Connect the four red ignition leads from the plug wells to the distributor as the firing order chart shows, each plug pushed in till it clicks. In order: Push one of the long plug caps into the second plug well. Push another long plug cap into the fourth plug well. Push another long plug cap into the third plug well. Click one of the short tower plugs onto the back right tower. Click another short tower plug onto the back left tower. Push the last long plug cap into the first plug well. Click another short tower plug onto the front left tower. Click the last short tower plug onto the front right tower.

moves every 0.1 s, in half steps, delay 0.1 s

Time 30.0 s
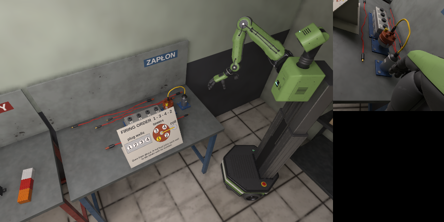C548 R601781559500600500400500502096t515488623i521606624m504606625r487607622e633666588

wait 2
Ri501500500r500489501
Ri502500500m501500500r500458494
Rm502500500r502436467
Rm502500500r503447447
Ri501500500r502475456
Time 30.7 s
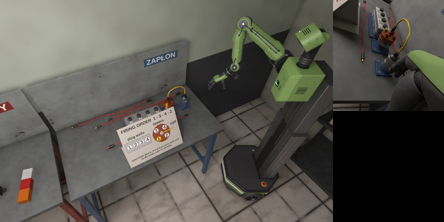C548 R601781559500600500400500502096t515488623i523605624m505606625r488552605e633666588

Rr501495477
Rr500499493
Rt500501500i500499500m500499500r500500495
R495496510498504504500t500509501i500488501m500491500r500501496
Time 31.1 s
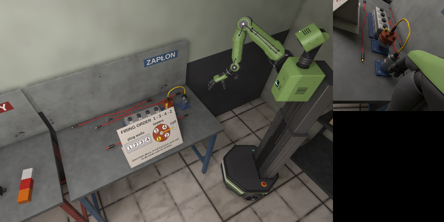C548 R601781559500600500400500502096t515488623i524605624m506606625r490539569e633666588

R486490527497510510500t500511501i500485501m500488500
R479484544497516516500t500515501i500486500m500488500
R476482560495522518500t500512500i500489500m500488500
R479482568495526520500t500513500i500488500m500488500
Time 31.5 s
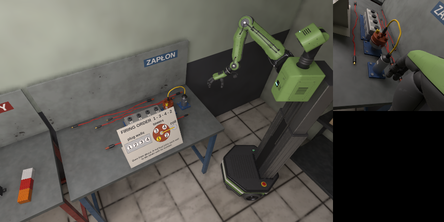C548 R598779564493600499401493509079t515499624i524591625m506595625r490540566e639668595

R483484571495528520500t500514500i500487500m500488500
R489488571497530520500t500513500i500488500m500488500
R495492571497530518500t500511500i500488500m500488500
R501498570495530516500t500509500i500495500m500488500
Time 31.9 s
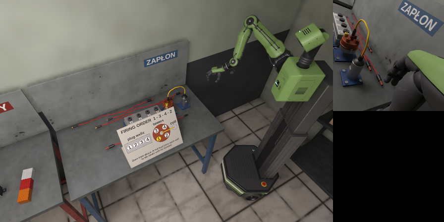C548 R594776580478597498407479530048t515515624i524576625m506581625r490540566e655677610

R509504568495530514500t500507500i500495500m500495500
R515510567495532512500t500502500i500498500m500495500
R518514563495532512500t500499500i500499500m500499500
R524522556493532509500t500505499i500497499m500495499r500500499
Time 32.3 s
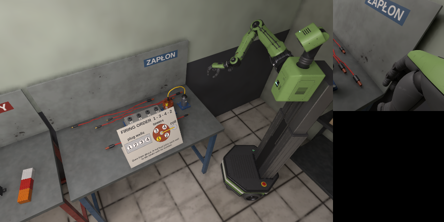C548 R595777597466594501421471554030t515524624i524569625m506570625r490540566e678696621

R530530550492532507500t500500499i500499500m500499500r501500500
R533538544490532507500t500506499i500497500m500497499r500500499
R537546538488532505500t500499500i500501500m500501500r500500501
R538548525488530501500t500500501i500501500
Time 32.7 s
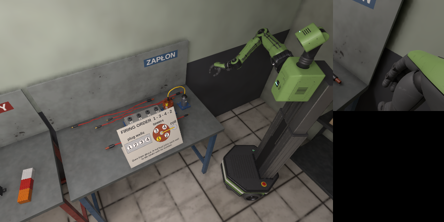C548 R601783607462592504436471572027t515525624i524567625m506568625r490540566e690711622

R535550514488528501500
R528546504490522499500
R520536499492516499500
R512522499494510498500
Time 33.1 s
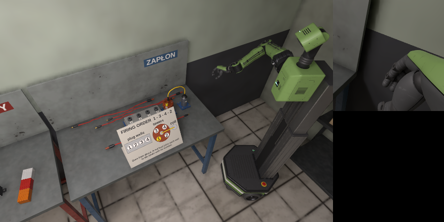C548 R609795610463593503454479586028t515525624i524568625m506568625r490540567e703733616

R506510500
hold
hold
hold
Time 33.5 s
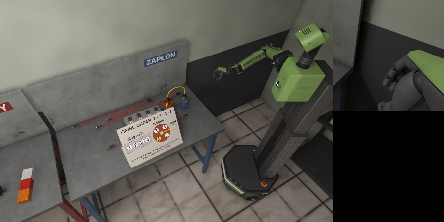C548 R610797610463593502456481588028t515525625i524568625m506568625r490540567e704735615

B500500503
B500500511
B500500523
R498500498 B500500535
R496500496 B500500546
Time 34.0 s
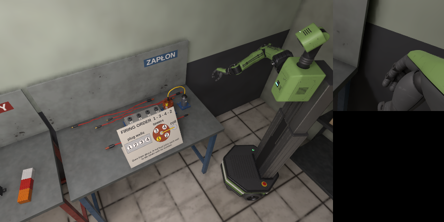C548 R605797606463593500452481586028t515525625i524568625m506568625r490540567e697735614

B500500554
B500500561
B500500568
B500500573
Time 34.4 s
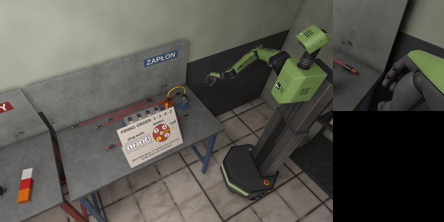C548 R587797586464593494438481576028t515525625i524568625m506568625r490540567e675736610

R498498498 B500500576
B500500577
B500500577
B500500575
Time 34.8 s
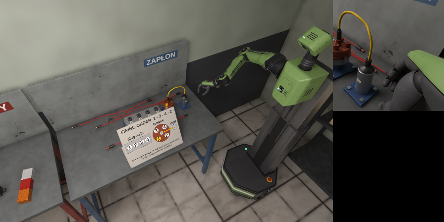C548 R571797559466593487424481562028t515525625i524568625m506568625r490540567e655736602

B500500571
R500500500 B500500565
B500500558
B500500550
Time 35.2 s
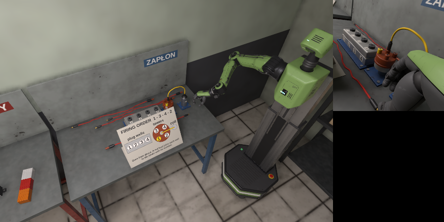C548 R560797528469593480412481544028t515525625i524568625m506568625r490540567e633736588

B500500540
R502500501 B500500529
B500500519
R500498503
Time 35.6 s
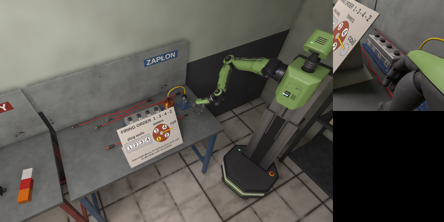C548 R557798509472593476407481533028t515525625i524568625m506568625r490540567e622736578

R500498503
hold
hold
hold
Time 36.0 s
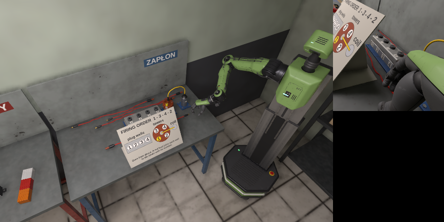C548 R557797507472593475407481531028t515525625i524568625m506568625r490540567e620735577

R490506512503508500500
R477512530504518501500
R465520544506526500500
R461524551507530501500
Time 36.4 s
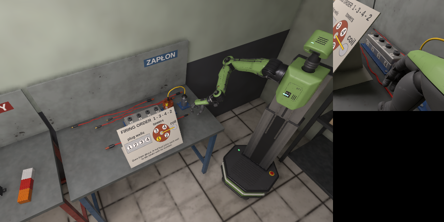C548 R554799512470593480410480539028t515525625i524568625m506568625r490540567e622740576

R460526552507532498500
R461528554508532497500
R465528552507532495500
R468528549507532495500
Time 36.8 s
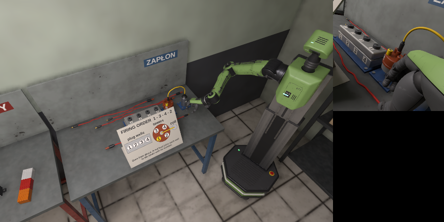C548 R546805523469595491420479556028t515525625i524568625m506568625r490540567e624748571

R472530545507530492500
R475530541506530490500
R480530535506530487500
R486532528506528484500
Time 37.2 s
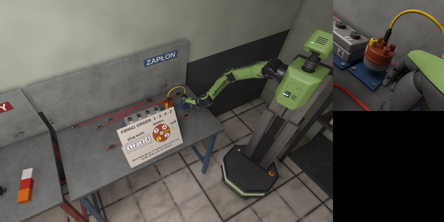C548 R539813534475597504436481574028t515525625i524568625m506568625r490540567e622758560

R493532520506526481500
R498532511506524478500
R504530501503520479500
R508526494500516479500
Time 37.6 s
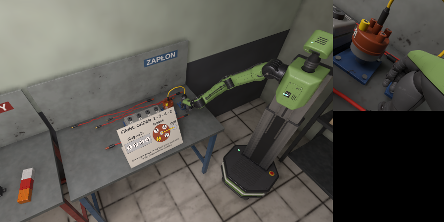C548 R539821537492599510449487585028t515525625i524568625m506568625r490540567e618763548

R508520491500512482500
R508514491501508487500
R505506494501502493500
R503502500500500497500
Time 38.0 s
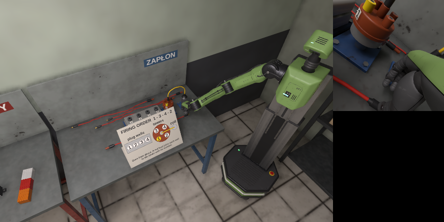C548 R541825535505599510454493589028t515525625i524568625m506568625r490540567e616765541

hold
hold
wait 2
R501512498
R504524498497500500500
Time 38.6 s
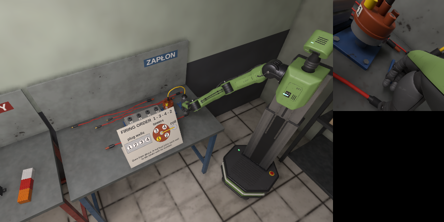C548 R541826535505599510454494589028t515525625i524568625m506568625r490540567e616765541

R506530500496500502500
R503532500496500502500
R501526498496500499500
R501518498
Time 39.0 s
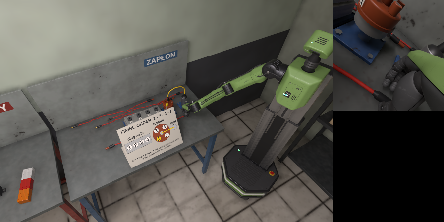C548 R542832535505600507454496589028t515525625i524568625m506568625r490540567e617766540

hold
hold
hold
Rt501503500i500497500m500497500
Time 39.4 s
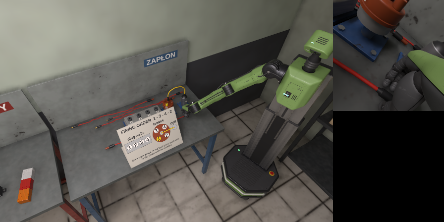C548 R541833535505600506454497589026t514527624i524568625m506568625r490540567e617766539

Rt501504500i500496500m500496500
Rt501504500i500496500m500496500
Rt501505500i500496500m500496500
Ri500496500m500496500
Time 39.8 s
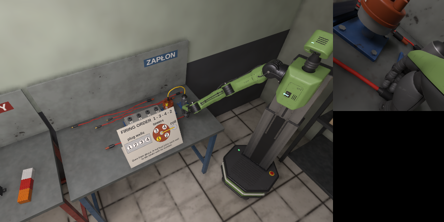C548 R541833534505600506454497589022t514528624i524564625m506565625r490540567e617766538

Rt502505500i500495500m500496500
Rt502506500i500495500m500496500
Rt502506500i500495500m500496500
Rt502507499i500495500m500496500
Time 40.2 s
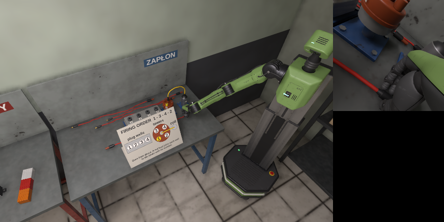C548 R541833534505600506454498589015t513530625i524559625m506560625r490540567e616766538

Rt502503499i500500499m500496500
Rt502507498i500498499m500499499r500500499
Rt503514496i499495498m500497498r500500498
Rt503521494i498491498m500494497r500500497
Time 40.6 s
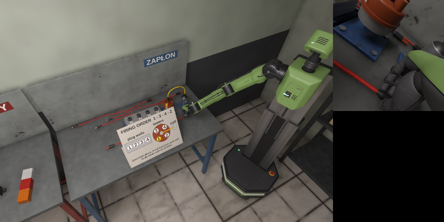C548 R541833534505600506454498589013t513530625i524558625m506557625r490540566e616766538

Rt503522493i498490497m500492496r500500497
Rr500500497
R502500507i498490496r500500497
R502492507503500500500r500500497
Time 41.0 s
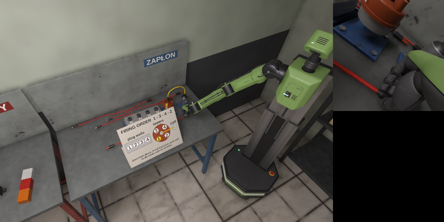C548 R541833534505600506454497589010t514533624i524557626m507558625r490540562e617766539

R502482504r500500497
R500474500504500501500
R501470498504500501500r500501497
R501470498504500501500
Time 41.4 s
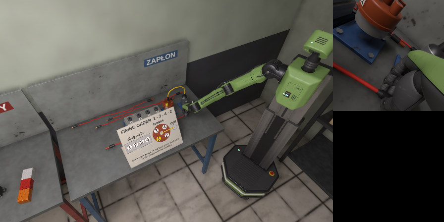C548 R541830535505600508454496589010t513533624i524557626m507558625r490540559e617766540

R501474498
R501478498503500500500r500501499
hold
R500496500
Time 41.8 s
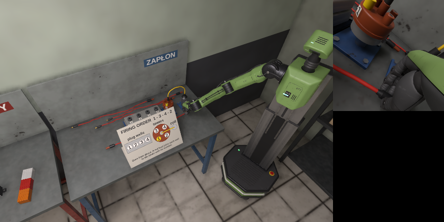C548 R542825535505599510454493588010t513533624i524557626m507558625r490541557e616765542

Rr500501499
hold
hold
R499502489497502500500
R497506476494504500500
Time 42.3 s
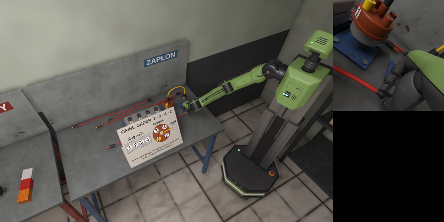C548 R542824535505599510454493589010t513533624i524557626m507558625r490543556e616765542

R496508465492506501500
R494508458490508499500
R494510455489508498500
R494510455490506499500
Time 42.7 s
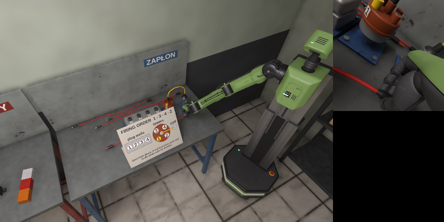C548 R540826527506600503459499591010t513533624i524557626m507558625r490543556e615766536

R494514455489506501500
R494514458490506499500
R496516462490504499500
R496518470493502499500
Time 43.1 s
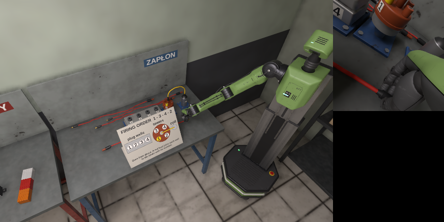C548 R539829517506600495463507593010t513533624i524557626m507558625r490543556e613767528

R500518482494502500500
R499514492497500500500t503515495i499493497m499493497
R500508497t501505499i500497499m500498499
Rt500499500i500501500m500501500
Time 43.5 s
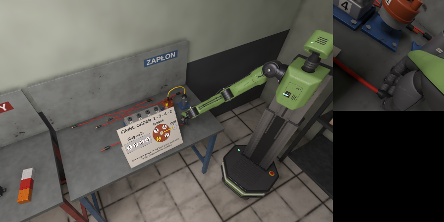C548 R539833514507599491463511592010t514533624i524557625m506558625r490543556e612767525

R501500498500500500500t500498500i499502500m500502500
Rt500497500i499503500m500503500
R500500500t500496500i500504500m500504500
Rt501493500i500510500m500508500r500498504
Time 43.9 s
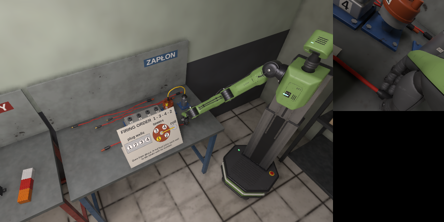C548 R539833513507599491463511592017t513529625i524561626m507561625r490543556e612767524

Rt501496500i500508500r500497506
Rr500497507
Rr500499506
hold
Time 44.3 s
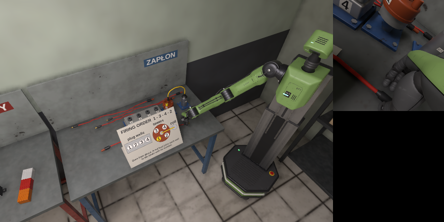C548 R539833513507599491463511592028t514525625i524568626m507568625r490540562e612767524

Rr500501503
hold
hold
E493500
E472502
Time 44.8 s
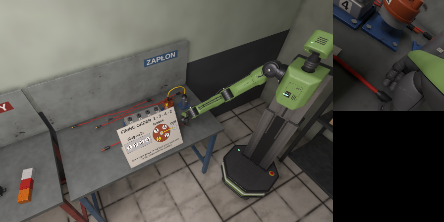C548 R539833513507599491463511592028t514525625i524569626m507568625r490540566e612767524

E440504
E407506
E380508
E363509
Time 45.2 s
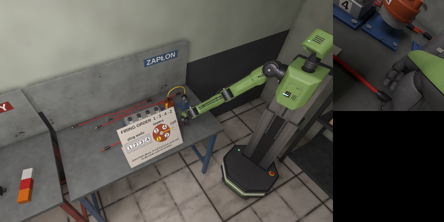C548 R539833513507599491463511592028t514525625i524569626m507568625r490540566e612767524

E358509
E366508
E387507
E419505
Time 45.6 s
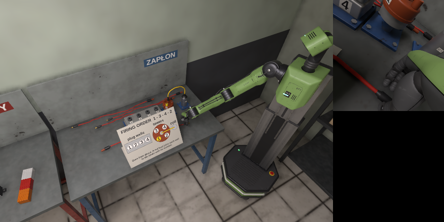C548 R539833514507599491463511592028t514525625i524569626m507568625r490540566e612767524

E454503
hold
hold
hold
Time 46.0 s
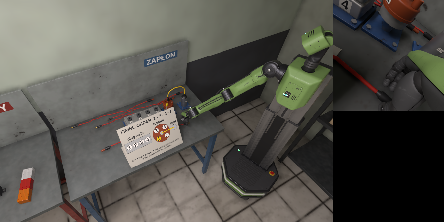C548 R539833513507599491463511592028t514525625i524569626m507568625r490540566e612767524

hold
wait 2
R498474501503500501500t501496500i500504500m500505501
R495446504505500502500
R492424512510494503500m500504500
